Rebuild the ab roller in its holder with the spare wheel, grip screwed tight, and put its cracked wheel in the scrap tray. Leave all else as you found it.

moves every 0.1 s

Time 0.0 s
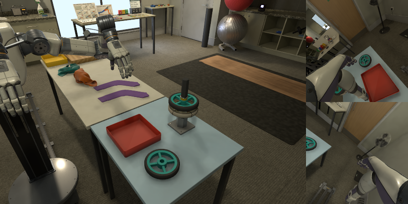C532 R389584381500600500560500420096t515488623i521606624m504606625r487607622l472604602e308543350 L455591459500600500440500580096t515512623i521394624m504394625r487393622l472396602e417591540

hold
B503500500
B511500500
B523500500
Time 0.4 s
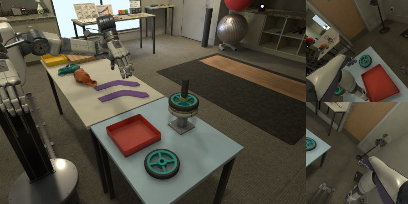C532 R390583380500600500560500420096t515488623i521606624m504606625r487607622l472604602e309543349 L457591457500600500440501580096t515512623i521394624m504394625r487393622l472396602e418591539

B534500500
B544499500
B552499500
B559500500
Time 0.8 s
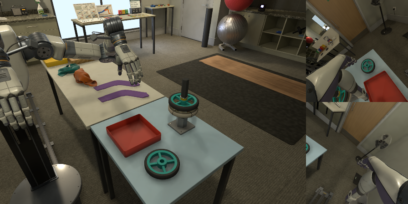C532 R402584363500600500560500420096t515488623i521606624m504606625r487607622l472604602e320543334 L469591440500600500440500580096t515512623i521394624m504394625r487393622l472396602e428591525

B563499500
B566499500
B567500500
B566499500
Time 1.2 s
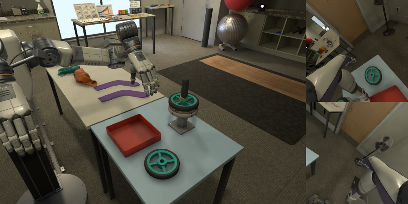C532 R419584340500600500560500420096t515488623i521606624m504606625r487607622l472604602e336543312 L486591417500600500440500580096t515512623i521394624m504394625r487393622l472396602e445591502

B562499500
B556500500
B550500500
B541499500
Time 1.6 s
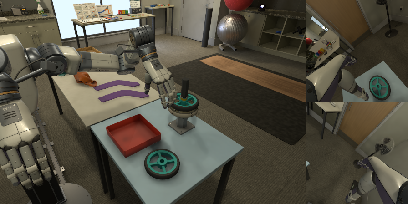C532 R434584321500600500560500420096t515488623i521606624m504606625r487607622l472604602e351543292 L500591398500600500440500580096t515512623i521394624m504394625r487393622l472396602e460591482

B531499500
B520500500
B509500500
B502500502
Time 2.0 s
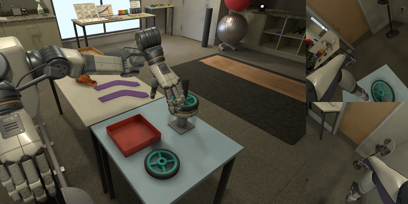C532 R438584314500600500560500420096t515488623i521606624m504606625r487607622l472604602e357543284 L505591392500600500440500580096t515512623i521394624m504394625r487393622l472396602e466591474

B499500506
B499500512
B500500517
B501500523
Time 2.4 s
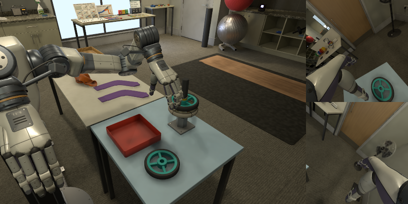C532 R441584319500600500563500422096t515488623i521606624m504606625r487607622l472604602e360543284 L504591399500600500437500578096t515512623i521394624m504394625r487393622l472396602e463591478

B501500528
B501500533
B500500538
B500500544
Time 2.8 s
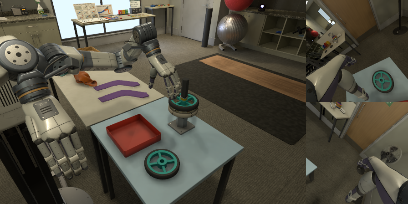C532 R449584329500600500571500429096t515488623i521606624m504606625r487607622l472604602e372543286 L504591415500600500429500570096t515512623i521394624m504394625r487393622l472396602e455591488

B500500548
B500500552
B500500556
B500500561
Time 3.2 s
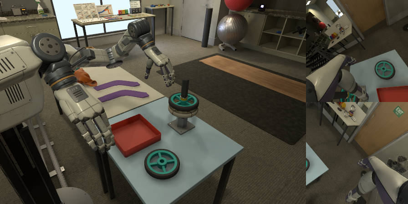C532 R460584346500600500581500442096t515488623i521606624m504606625r487607622l472604602e390543291 L500591440500600500419500558096t515512623i521394624m504394625r487393622l472396602e441591504

B500500564
B500500567
B500500571
B500500574
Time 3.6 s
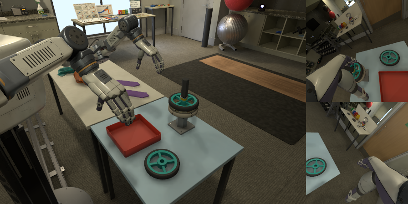C532 R469584370500600500592500460096t515488623i521606624m504606625r487607622l472604602e411543301 L489591470500600500408500540096t515512623i521394624m504394625r487393622l472396602e418591520

B500500578
B500500580
B500500581
B500500583
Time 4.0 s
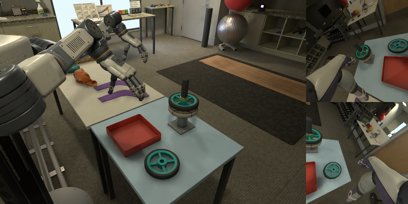C532 R473584400500600500599500483096t515488623i521606624m504606625r487607622l472604602e433543319 L468591502500600500401500517096t515512623i521394624m504394625r487393622l472396602e388591534

B500500584
B500500586
B500500587
B500500587
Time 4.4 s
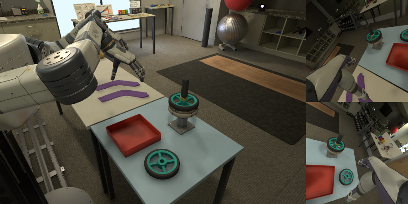C532 R469584432500600500600500509096t515488623i521606624m504606625r487607622l472604602e451543344 L438591529500600500400500491096t515512623i521394624m504394625r487393622l472396602e353591539

B500500587
B500500587
B500500587
B500500585
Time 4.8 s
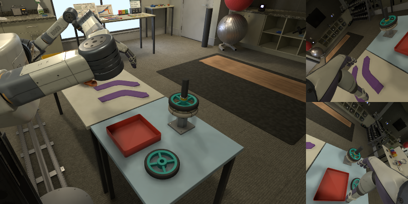C532 R457584462500600500594500534096t515488623i521606624m504606625r487607622l472604602e463543372 L402591548500600500406500466096t515512623i521394624m504394625r487393622l472396602e317591536

B500500584
B500500582
B500500580
B500500578
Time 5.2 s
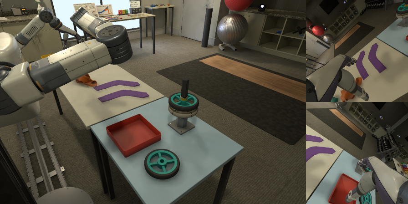C532 R439584487500600500583500556096t515488623i521606624m504606625r487607622l472604602e466543401 L365591557500600500417500444096t515512623i521394624m504394625r487393622l472396602e285591524

B500500576
B500500573
B500500570
B500500565
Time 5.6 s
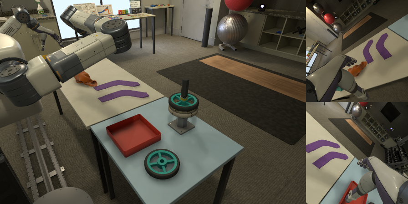C532 R421584503500600500571500571096t515488623i521606624m504606625r487607622l472604602e464543427 L335591557500600500429500429096t515512623i521394624m504394625r487393622l472396602e260591507

B500500562
B500500558
B500500554
B500500550
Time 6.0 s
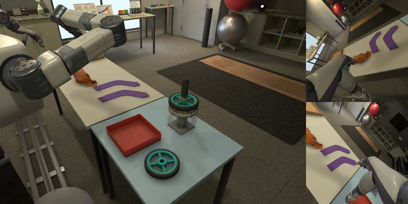C532 R400584515500600500555500583096t515488623i521606624m504606625r487607622l472604602e457543447 L305591552500600500445500417096t515512623i521394624m504394625r487393622l472396602e242591490

B500500545
B500500540
B500500535
B500500530
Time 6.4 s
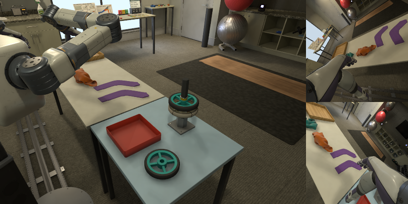C532 R386584520500600500545500589096t515488623i521606624m504606625r487607622l472604602e451543460 L288591546500600500455500411096t515512623i521394624m504394625r487393622l472396602e232591476

B500500525
B500500519
B500500514
B500500509
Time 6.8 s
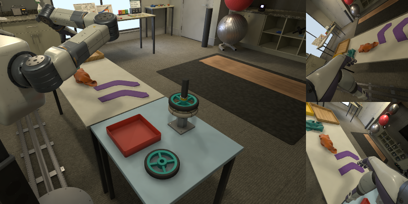C532 R380584522500600500540500591096t515488623i521606624m504606625r487607622l472604602e447543467 L280591542500600500460500408096t515512623i521394624m504394625r487393622l472396602e228591469

hold
hold
hold
hold
Ri501500500r500492501l500499501
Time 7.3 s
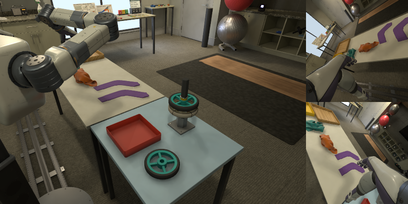C532 R380584522500600500540500592096t515488623i521606624m504606625r487607622l472604602e447543467 L280591542500600500460500408096t515512623i521394624m504394625r487393622l472396602e227591468

Ri502500500m501500500r500462496l502480507
Rm502500500r502437471l505448498
Ri502500500m502500500r502447450l507438471
Rr502475452l505460452
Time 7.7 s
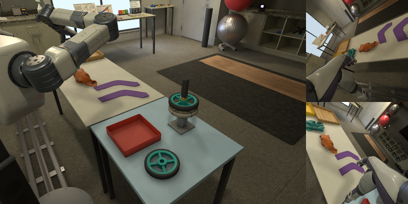C532 R380584522500600500540500592096t515488623i523605624m506606625r489544594l477551599e447543467 L280591542500600500460500408096t515512623i521394624m504394625r487393622l472396602e227591468

Rr501496474l502487464
Rl500500483
Rr500500498
R501500500t500511501i500485501m500488500r500500498l500501497
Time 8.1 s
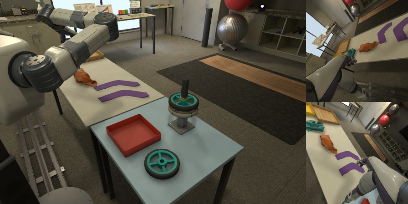C532 R380584522500600500540500592096t515488623i524605624m506606625r490540568l478538562e447543467 L280591542500600500460500408096t515512623i521394624m504394625r487393622l472396602e227591468

R502500499t500512501 L499500500
R502501499t500514501i500488500m500488500
Rt500512500i500489500m500488500
Rt500512500i500488500m500488500
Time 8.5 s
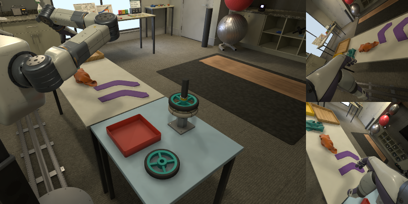C532 R380584522500600500540500592074t515502624i524589625m506593625r490540566l478539560e447543467 L279591542500600500460500408096t515512623i521394624m504394625r487393622l472396602e227591468

R500500500t500512500i500490500m500488500
Rt500504500m500495500
Rt500503500m500495500
Rt500499500i500499500m500499500
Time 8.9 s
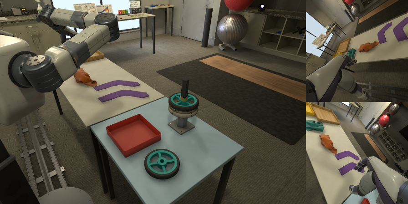C532 R380584522500600500540500592050t515513624i524578626m506579625r490540566l478539560e447543467 L279591542500600500460500408096t515512623i521394624m504394625r487393622l472396602e227591468

R499501500499500501500t500509499i499495499m500495499r500501499l501500499
R497503499499500503500t500503500i500498500m500498500r500501500l501500500e502500499
R495505498498501506500t501511499i500495500m500494499r500500498l501500498e503499498
R493507496496502509500t500498500i500503500m500501500r500500501l500500501e504498497
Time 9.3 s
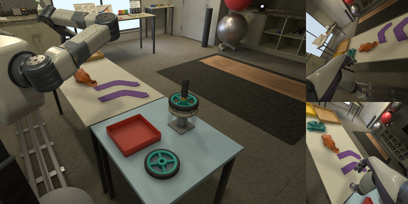C532 R378586521494600498541505591038t516521624i524574625m506575625r490540565l479539559e448543467 L279591542500600500460500408096t515512623i521394624m504394625r487393622l472396602e227591468

R491508495495503513500e506499496
R488509494494504516500i500504500r500500501l500500501e507500496
R486509492493505518500e508500495
R483509491491507521500e509499494
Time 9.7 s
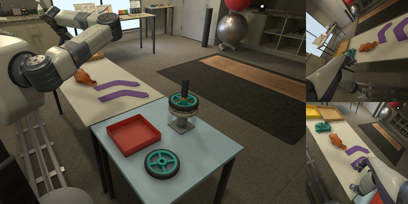C532 R372589518471595490543523587046t515516624i524578625m506577625r490540566l479539560e450543465 L279591542500600500460500408096t515512623i521394624m504394625r487393622l472396602e227591468

R481507490489510525500e510499493
R480504490487512528500e512500492
R479499490486515530500e513500491
R479494493484518532500e514500490
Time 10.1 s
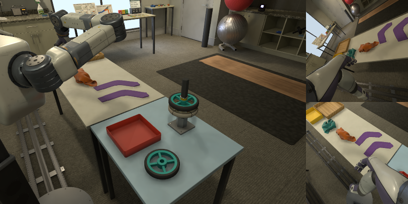C532 R363590514438577483543551574047t515516624i524578625m506577625r490540566l479539560e455543462 L279591542500600500460500408096t515512623i521394624m504394625r487393622l472396602e227591468

R480488496482521534500e513499490
R483482500480524536500e514500489
R487476506478527538500e515500487
R494472514475530540500e515501487
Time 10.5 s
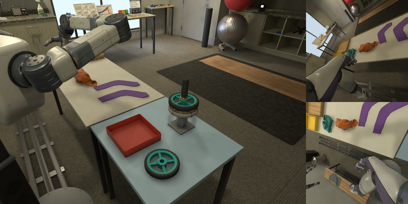C532 R354579515403526499523590537047t515516624i524578625m506577625r490540566l479539560e460542457 L279591542500600500460500408096t515512623i521394624m504394625r487393622l472396602e227591468

R503468522473534542500e515500486
R514466530472537543500e517501484
R526467538470539544500e516502484
R540472543470540545500e516503484
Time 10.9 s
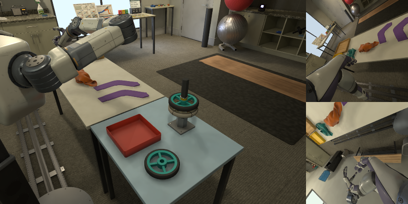C532 R362564531417477550471596497047t515516624i524578625m506577625r490540566l479539560e467542451 L279591542500600500460500408096t515512623i521394624m504394625r487393622l472396602e227591468

R555479547469542546500e516502483
R569488546469543546500
R583498543470545547500
R593510536471547548500
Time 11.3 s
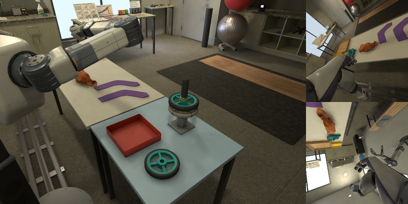C532 R389560549473472592421561496047t515516624i524578625m506578625r490540566l479539560e473543444 L279591542500600500460500408096t515512623i521394624m504394625r487393622l472396602e227591468

R601523525472549548500
R604534512474550546500
R608541498477552545500e512504481
R609542486482555544500e512503480
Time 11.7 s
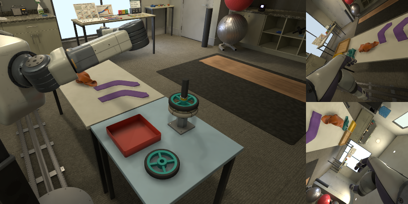C532 R441577554554523581417502555047t515516624i524578625m506578625r490540566l479539560e479544436 L279591542500600500460500408096t515512623i521394624m504394625r487393622l472396602e227591468

R611535478488557544500e511504481
R612522472496560543500e509504484
R610510468504561541500e508506486
R603502463510561538500e507506487
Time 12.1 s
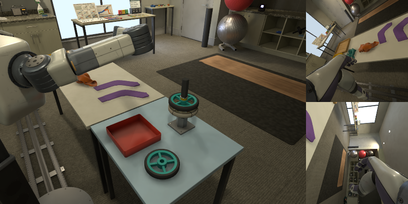C532 R482586542572563529482476595047t515516624i524578625m506578625r490540566l479539560e483546429 L279591542500600500460500408096t515512623i521394624m504394625r487393622l472396602e227591468

R594499458514559534500e506505489
R583498454516557529500e505504490
R570500451516554525500e505506489
R560501449516551522500e505506490
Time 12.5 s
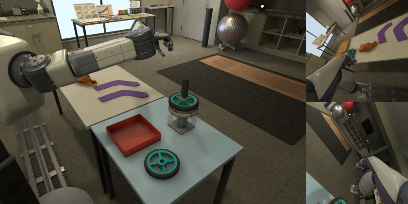C532 R518588519541591494574470560047t515516624i524578625m506578625r490540566l479539560e486549423 L279591542500600500460500408096t515512623i521394624m504394625r487393622l472396602e227591468

R550502449514548519500e504505491
R540503451513544516500e504504492
R532504454511541513500e503504494
R525503458509537511500e502502494
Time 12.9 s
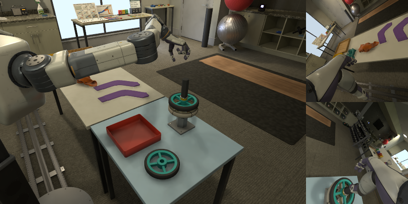C532 R533590498515599494599485500047t515516624i524578625m506578625r490540566l479539560e487551419 L279591542500600500460500408096t515512623i521394624m504394625r487393622l472396602e227591468

R519503463507532509500
R515502468506527507500
R511502473504523506500
R508502478503519505500
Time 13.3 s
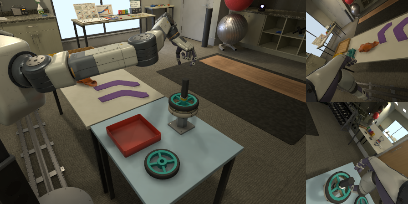C532 R538591487504600498594495466047t515516624i524578625m506578625r490540566l479539560e488552416 L279591542500600500460500408096t515512623i521394624m504394625r487393622l472396602e227591468

R505501484502514504500
R503501490501509502500
R501500495500504501500
hold
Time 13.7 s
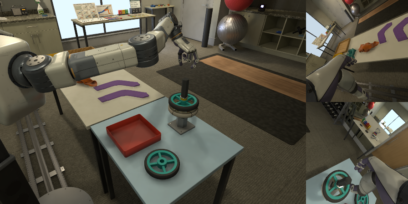C532 R539591482500600500588500453047t515516624i524578625m506578625r490540566l479539560e488552416 L279591542500600500460500408096t515512623i521394624m504394625r487393622l472396602e227591468

R500500500
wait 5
R500500501
hold
hold
hold
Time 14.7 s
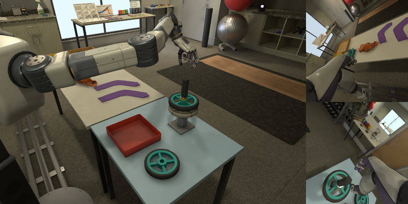C532 R539591482500600500588500453047t515516624i524578625m506578625r490540566l479539560e488552416 L279591542500600500460500408096t515512623i521394624m504394625r487393622l472396602e227591468

R500505499500504500500
R500511499500509500500
R500517499500513500500
R500519499500516500500
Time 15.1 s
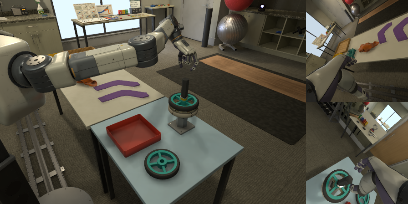C532 R539595482500600500583500444047t515516624i524578625m506578625r490540566l479539560e488554419 L279591542500600500460500408096t515512623i521394624m504394625r487393622l472396602e227591468

R500520498500517500500
R500519498500516500500
R501515499500512500500
R500510499500508500500
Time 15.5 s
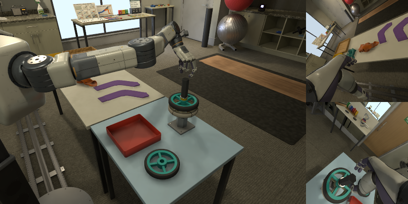C532 R539603481500600500569500427047t515516624i524578625m506578625r490540566l479539560e486558424 L279591542500600500460500408096t515512623i521394624m504394625r487393622l472396602e227591468

R500504499
hold
R500500500
hold
hold
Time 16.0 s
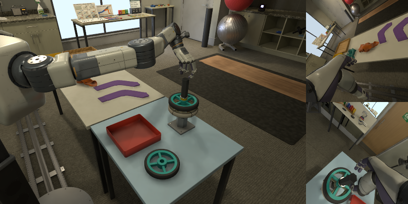C532 R539604481500600500566500425047t515516624i524578625m506578625r490540566l479539560e486558425 L279591542500600500460500408096t515512623i521394624m504394625r487393622l472396602e227591468

R501503499500503500500e499498503
R501507498500506500500
R501513497500506500500
R501518498500505500500
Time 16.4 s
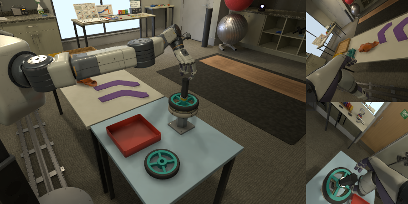C532 R539607481500600500562500421047t515516624i524578625m506578625r490540566l479539560e486559427 L279591542500600500460500408096t515512623i521394624m504394625r487393622l472396602e227591468

R501518498
R501514500t500507500i500494500m500495500
R500510500t500513500i500488500m500489500
R500508500i500488500m500489500
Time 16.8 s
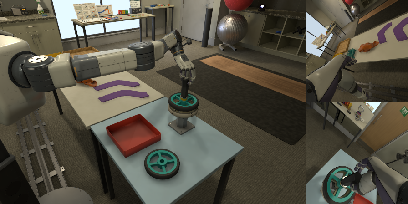C532 R540613480500600500560500420035t515522624i524572625m506573625r490540566l479539560e486562427 L279591542500600500460500408096t515512623i521394624m504394625r487393622l472396602e227591468

Rt500501500i500498500m500499500
Rt501510497i499498498m500498498r500500499l500500499
Rt503528490i498490496m500490495r500500497l500500497
Rt505541481i498481493m499481492l501500497
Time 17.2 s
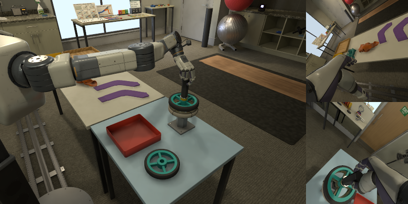C532 R540614480500600500560500420027t515527623i523569624m506570624r490540565l478539559e486562427 L279591542500600500460500408096t515512623i521394624m504394625r487393622l472396602e227591468

Rt505538482r500500497
R500500499500496500500t505539481i497479493m499478491r500500497l501501497
R500500499500489500500i497482494m500477491
R500501498500475500500t506538482r500500497l500500498
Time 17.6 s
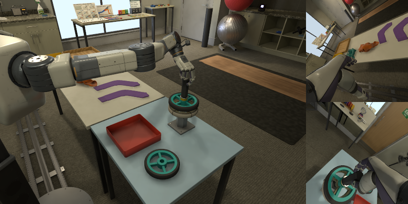C532 R540614480500600500565500424023t515529623i524565624m504570624r490540561l479540555e487562425 L279591542500600500460500408096t515512623i521394624m504394625r487393622l472396602e227591468

R501501498500459500500r500500497l500500498e513495455
R500501499501448500500
R500501499501444500500t497536483m501482492r500501498l500501498
R501500500500442500500t491534484i497483494m502485493r500501498l500501498
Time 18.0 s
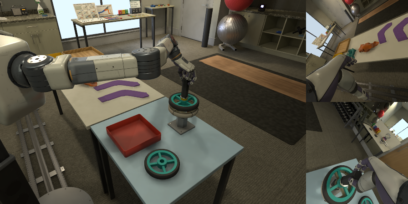C532 R540614480500600500598500480019t529531623i524566624m503564624r490540558l479540553e491561405 L279591542500600500460500408096t515512623i521394624m504394625r487393622l472396602e227591468

R501500501500441500500t486532486i497483495m502487494
R501500501501444500500t485531486i498484495m502488494r499501499l500501499e499503458
R502501499501447500500t486530486i498485495 L501500500
R503501498501451500500t490530487i498487496m501485494r500502499
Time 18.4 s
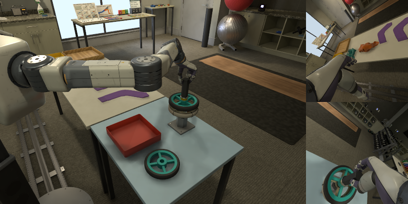C532 R539614481499600500583501555023t518529623i524564624m505568624r490541557l478542551e492563388 L279591542500600500460500408096t515512623i521394624m504394625r487393622l472396602e227591468

R504501498501455500500t494530488i498489497
R505501498501457499500
R505501498501457499500
R505501499500458500500
